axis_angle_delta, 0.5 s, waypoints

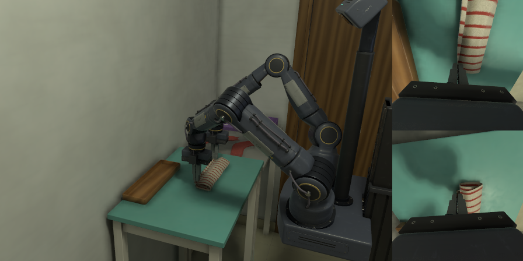R 513 -165 41, -1 0 -100, -100 -1 1, 2. L 510 55 41, -1 0 -100, -100 -1 1, 2. Base. Camera 21 1272 744, 35 -87 -36, -92 -38 1

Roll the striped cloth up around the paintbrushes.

right position: 0.4 0.0 -1.6; rotation: 0.43 -0.89 -0.14 0.3; gripper: 1.5
left position: 0.4 0.0 -1.6; rotation: 0.17 -0.98 0.02 0.4; gripper: 1.7
base: 0.0 0.0 0.0
